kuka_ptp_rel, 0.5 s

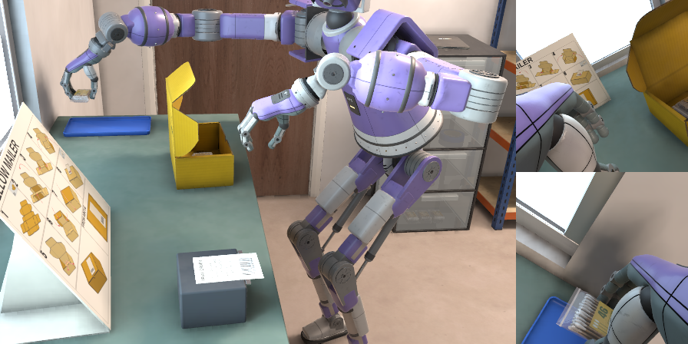R joints 119 40 -82 48 64 -62 35, 726 -393 929, 0 0 -100, 92 -40 0, 43, tips 15 18 124, 21 76 125, 4 77 125, -12 77 121. L joints 71 91 -31 127 89 -49 22, 465 268 994, 11 -22 -97, -93 32 -17, 35, tips 15 -22 124, 21 -71 125, 4 -72 125, -13 -72 122. Torso joints 355. Base. Camera 989 1301 1480, -40 -80 -44, -90 44 2

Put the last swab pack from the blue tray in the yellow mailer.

R: PTP_REL {A1 -1.17, A2 13.10, A3 -0.08, A4 30.58, A5 -5.31, A6 -8.08, A7 16.42}
R: GRIP(28.7)
L: PTP_REL {A1 0.00, A2 -0.10, A3 0.01, A4 -0.11, A5 0.01, A6 -0.07, A7 -0.08}
L: GRIP(34.7)
